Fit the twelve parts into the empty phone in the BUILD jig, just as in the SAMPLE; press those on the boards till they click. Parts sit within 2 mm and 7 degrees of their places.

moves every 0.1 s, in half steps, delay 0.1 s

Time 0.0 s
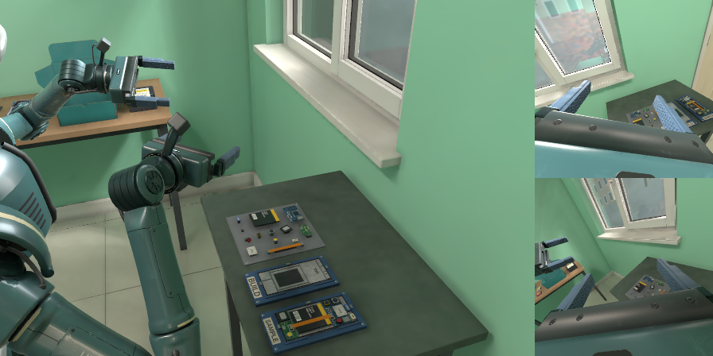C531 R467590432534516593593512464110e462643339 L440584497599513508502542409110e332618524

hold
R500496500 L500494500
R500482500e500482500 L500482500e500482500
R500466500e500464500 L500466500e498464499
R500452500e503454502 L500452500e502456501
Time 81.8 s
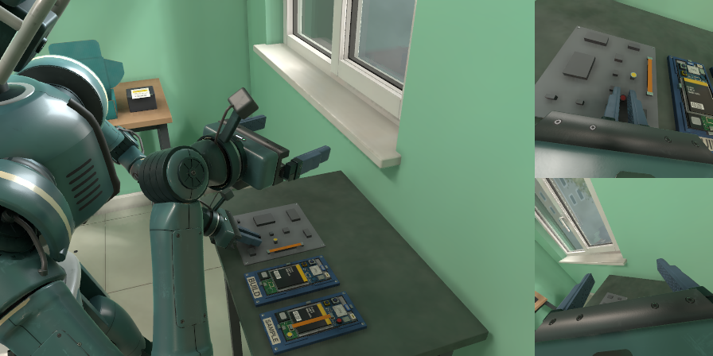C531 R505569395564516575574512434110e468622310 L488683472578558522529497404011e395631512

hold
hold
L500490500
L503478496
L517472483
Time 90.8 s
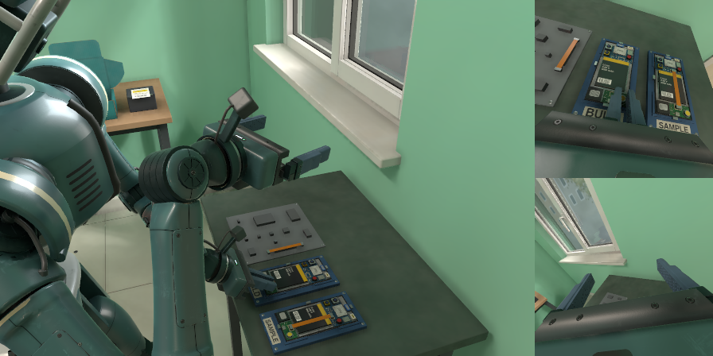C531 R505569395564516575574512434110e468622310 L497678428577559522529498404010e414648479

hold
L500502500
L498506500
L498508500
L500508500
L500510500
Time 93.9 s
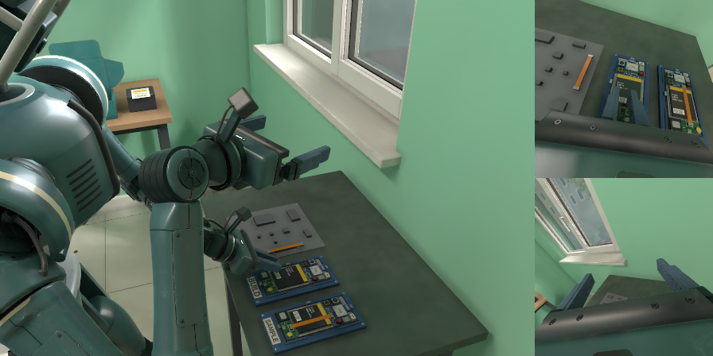C531 R505569395564516575574512434110e468622310 L501673444577559522530497405017e412643493

L523514587
L521520577
L516522560
L509520540
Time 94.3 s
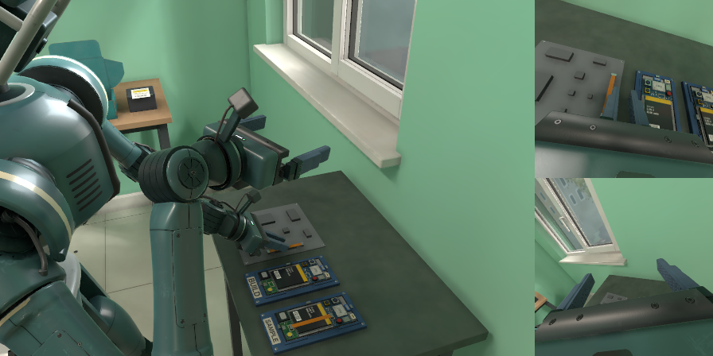C531 R505569395564516575574512434110e468622310 L506676461578558523530497405017e410637502

L503512519
hold
L500500500
hold
L500502500
L500508500
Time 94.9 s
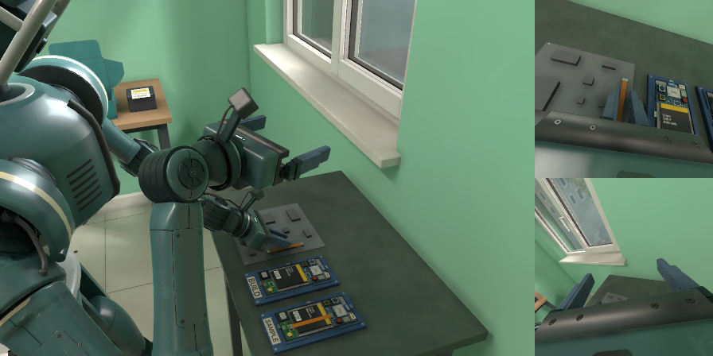C531 R505569395564516575574512434110e468622310 L507679465578558523530497405017e409637503

L500514498502502500500
L500514498
L500510500
hold
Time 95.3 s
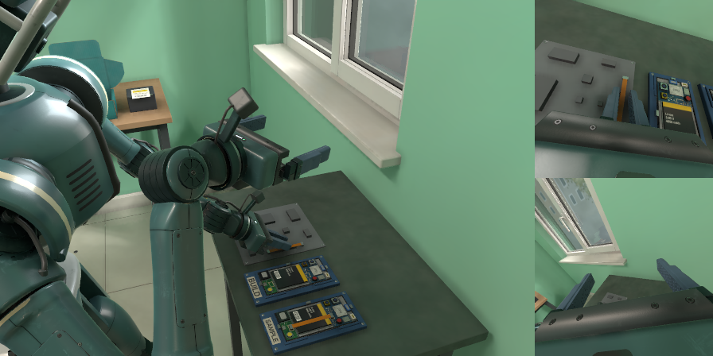C531 R505569395564516575574512434110e468622310 L507681465578558522529498404017e409637503

L500502500
L500500500500500500490
L500500500
hold
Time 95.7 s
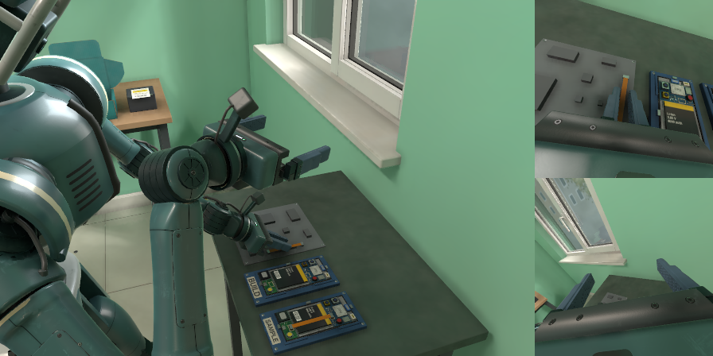C531 R505569395564516575574512434110e468622310 L507681465578558522529498404009e409637503

hold
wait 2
L500488500
L501478496
L502474476
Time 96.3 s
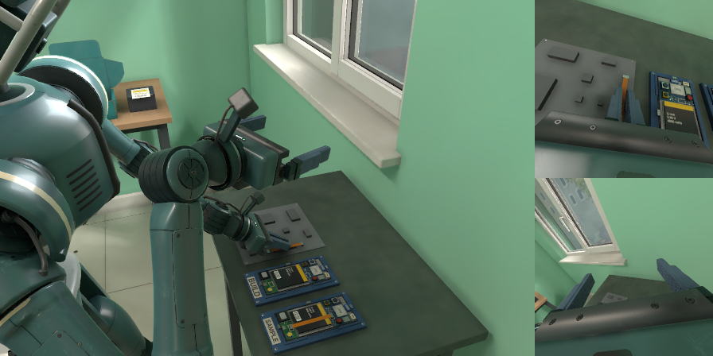C531 R505569395564516575574512434110e468622310 L507680465578558522529498404008e409637503

L502476452
L503478425
L505484412
L504498407
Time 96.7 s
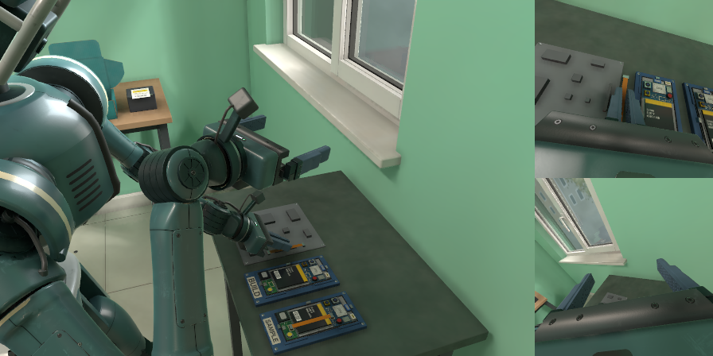C531 R505569395564516575574512434110e468622310 L508675453578558522529498404008e415641494

L502512417
L503520438
L503520458
L500512478
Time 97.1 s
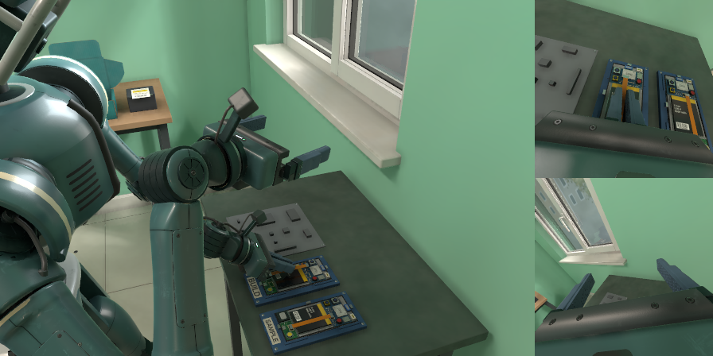C531 R505569395564516575574512434110e468622310 L509678437578558523529498404008e419645483

hold
L500502500
hold
hold
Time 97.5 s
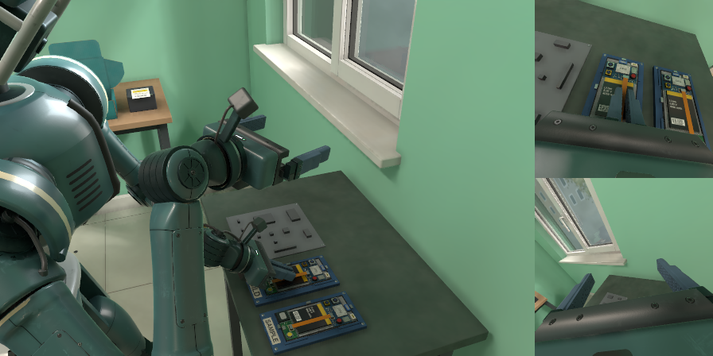C531 R505569395564516575574512434110e468622310 L509679436578558523529498404008e419645482

L502500502
L502502502498500500500
L502506502
hold
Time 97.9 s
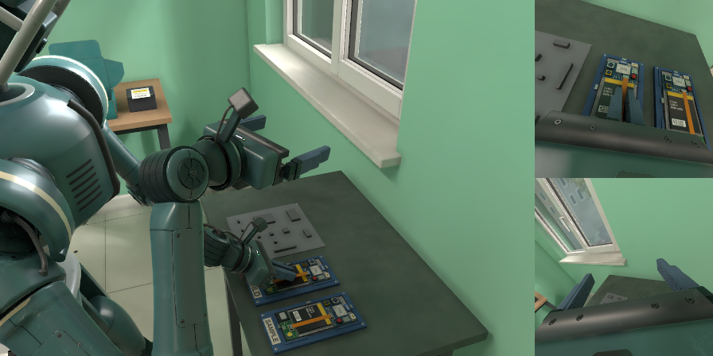C531 R505569395564516575574512434110e468622310 L509679436578558522529497404008e418645483

L500504500
hold
hold
L500500500500500500506
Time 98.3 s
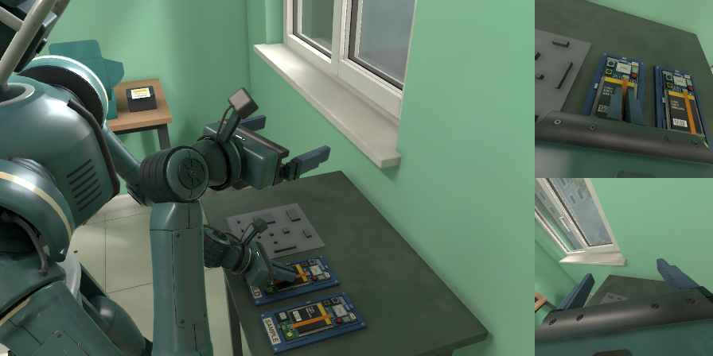C531 R505569395564516575574512434110e468622310 L509680436578558522529497404008e418645483

hold
hold
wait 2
L500494500
L500490500
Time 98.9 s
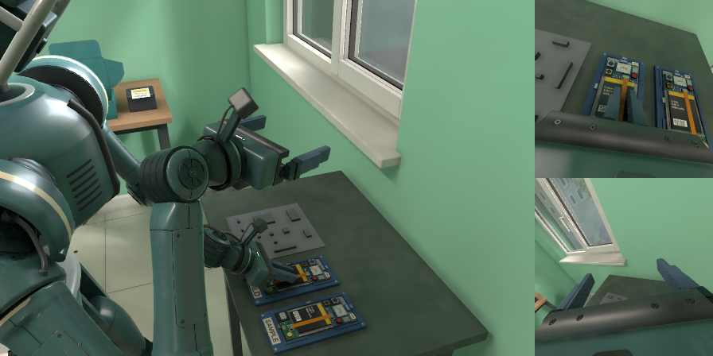C531 R505569395564516575574512434110e468622310 L509679436578558522529497404014e418645483

L500492500
L500496500500500500486
L500500500
L500504500
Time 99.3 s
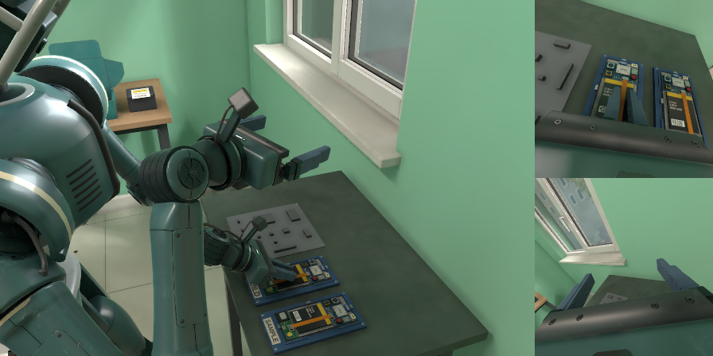C531 R505569395564516575574512434110e468622310 L509678436578558522529497404007e419645483

L500506500
L500506500
L498512500502500502500
L496518501
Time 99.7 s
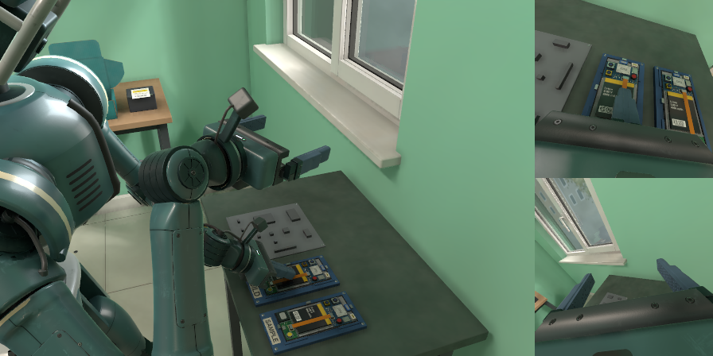C531 R505569395564516575574512434110e468622310 L509679436578558522529498404000e419645482

L495522503501500504500
L493526505
L493528505
L493526505501498508500
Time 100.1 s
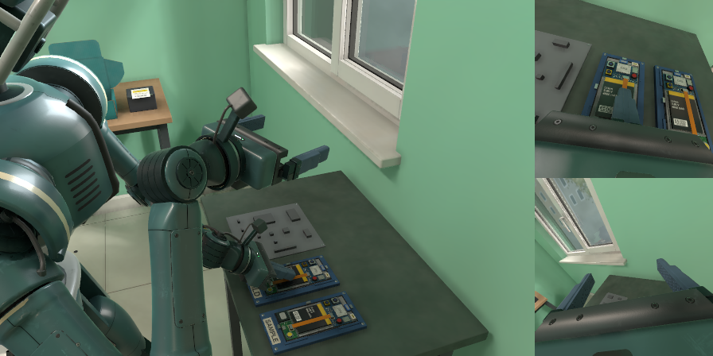C531 R505569395564516575574512434110e468622310 L509680436579557522529498404000e418645482

L498514502499500506500
L500500498497500504500
L502496500498500502500
L502496500
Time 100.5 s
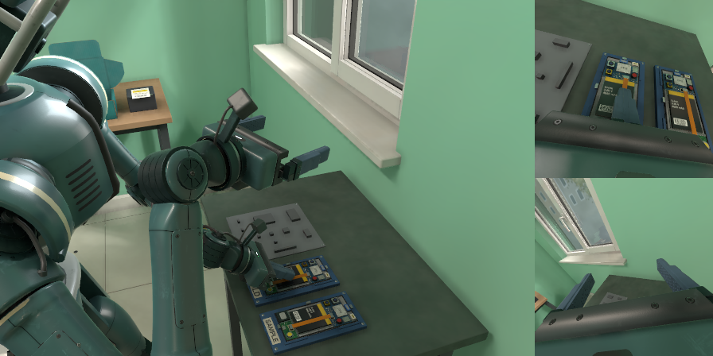C531 R505570395564516575574512434110e468622310 L509679436578558522529497404000e418645483

hold
hold
L500488500
L498476500500500500540
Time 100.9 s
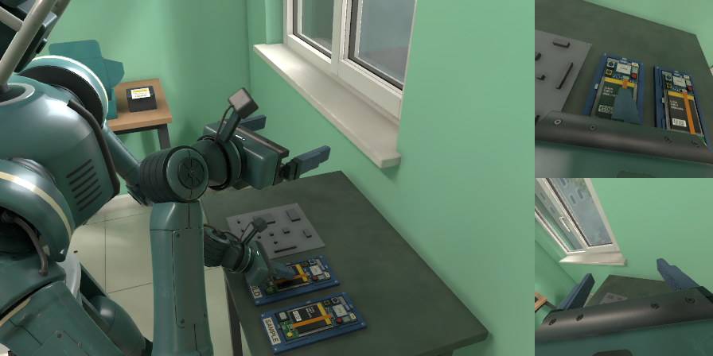C531 R505569395564516575574512434110e468622310 L509679436578559522529497404000e419645483

L492462497500500500540
L485454495500500500540
L473444491500500500540
L464440488502500500540
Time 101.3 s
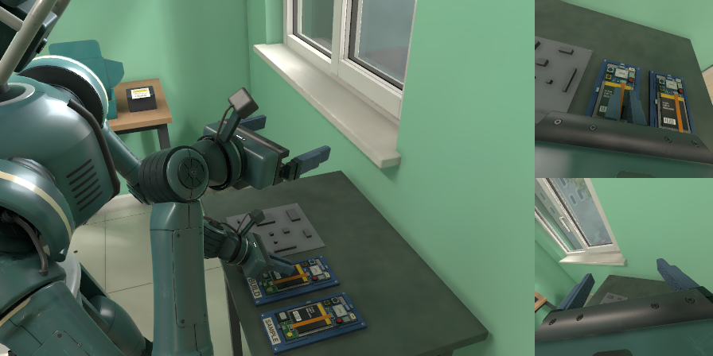C531 R505569395564516575574512434110e468622310 L506670435578558522529497404021e419645484

L456442484500500500540
L454448484500500500540
L461462489500500500540
L475476492500500500540
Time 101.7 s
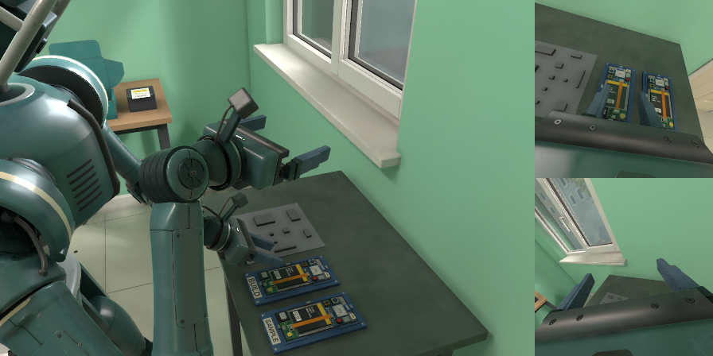C531 R505569395564516575574512434110e468622310 L496657432578558522529497404062e418645484

L489490496500500500540
L496498497500500500540
hold
hold
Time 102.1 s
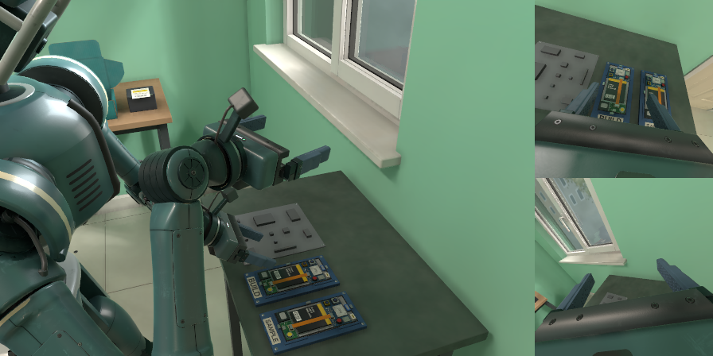C531 R505569395564516575574512434110e468622310 L494656431578558522529497404098e417645483

hold
hold
hold
hold
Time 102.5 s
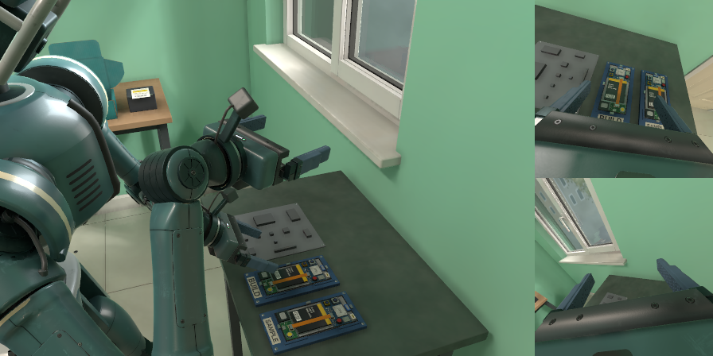C531 R505569395564516575574512434110e468622310 L494656431578558522529497404110e417645483

hold
hold
hold
hold
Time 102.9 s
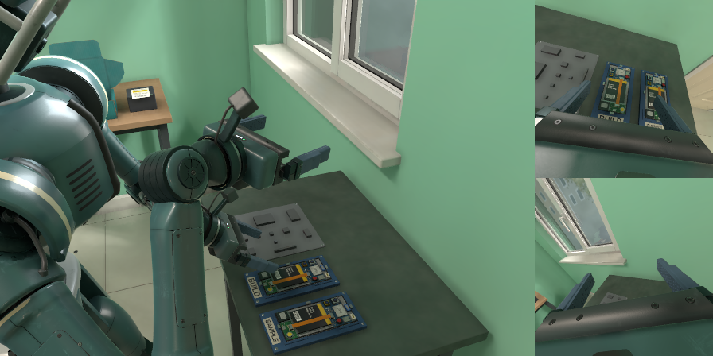C531 R505569395564516575574512434110e468622310 L494656431578558522529497404110e417645483

hold
hold
hold
hold
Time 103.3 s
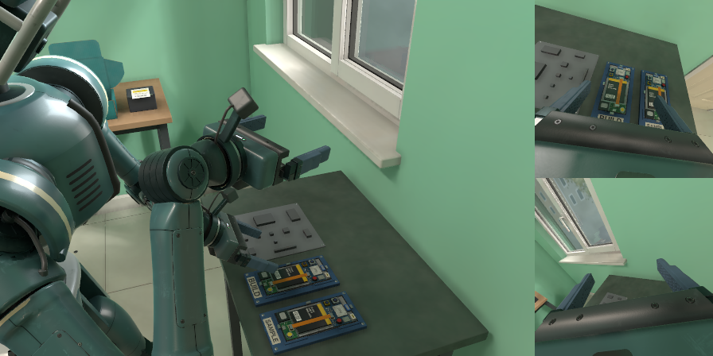C531 R505569395564516575574512434110e468622310 L494656431578558522529497404110e417645483

done
